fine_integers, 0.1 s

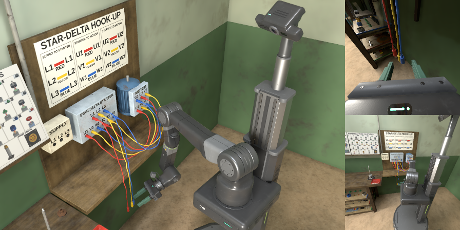R 181 -477 528, 85 -32 -42, -35 -94 0, 50. Base. Camera 939 464 1903, -60 -56 -57, -68 73 0
18146,-47715,52767,24537,-4493,15703,5001,0,0,0

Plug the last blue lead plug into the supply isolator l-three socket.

19462,-48229,52785,24513,-4511,15699,5001,0,-9,-3
